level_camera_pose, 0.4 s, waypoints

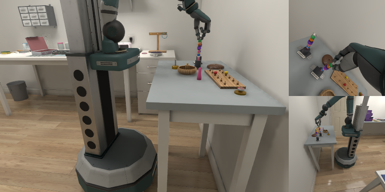R 298 64 941, 0 100 0, 100 0 -1, 0, tips 8 37 125, 21 57 126, 6 44 75. Base. Camera 1033, -1 39 92, 100 3 0
R575516485500600500600500499000t500500500i500500500m500500500 B500500500

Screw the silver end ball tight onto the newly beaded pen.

Rt508498500i495502500m500500499
